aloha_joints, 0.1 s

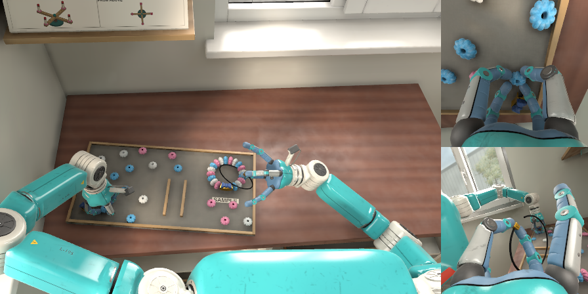R joints 40 19 -40 96 142 -44 66, 389 74 200, -18 92 35, 39 40 -83, 6, tips 0 -9 122, 75 0 122, 0 10 123, -75 0 122. L joints 83 95 -101 110 -84 62 -112, 390 472 22, 1 0 -100, -77 -64 -1, 23, tips 0 21 122, 15 0 120, 0 -15 120, -20 0 122. Torso joints 368. Base. Camera -138 196 1080, 57 -5 -82, -3 -100 4
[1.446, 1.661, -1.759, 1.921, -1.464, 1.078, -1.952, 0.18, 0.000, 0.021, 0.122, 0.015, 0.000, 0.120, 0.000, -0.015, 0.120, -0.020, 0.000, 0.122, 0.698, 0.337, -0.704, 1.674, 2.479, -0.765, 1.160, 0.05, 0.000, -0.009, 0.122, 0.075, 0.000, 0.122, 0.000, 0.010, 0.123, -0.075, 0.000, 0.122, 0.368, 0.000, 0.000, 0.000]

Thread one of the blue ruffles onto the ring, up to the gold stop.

[1.446, 1.659, -1.759, 1.918, -1.464, 1.077, -1.952, 0.24, 0.000, 0.024, 0.121, 0.020, 0.000, 0.120, 0.000, -0.020, 0.120, -0.023, 0.000, 0.121, 0.698, 0.337, -0.704, 1.673, 2.480, -0.766, 1.160, 0.00, 0.000, -0.003, 0.119, 0.075, 0.000, 0.122, 0.000, 0.000, 0.118, -0.075, 0.000, 0.122, 0.368, 0.000, 0.000, 0.000]
